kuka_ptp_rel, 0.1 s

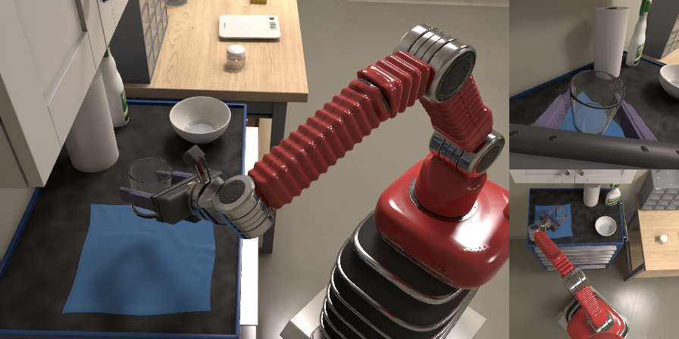R joints 10 35 80 -72 66 -62, 682 -351 117, 11 -90 -43, -99 -4 -17, 77. Camera 1000 241 787, -52 -50 -69, -71 70 3

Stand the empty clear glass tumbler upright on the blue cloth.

PTP_REL {A1 -0.97, A2 2.26, A3 -1.99, A4 0.14, A5 0.90, A6 -2.40}
GRIP(66.8)
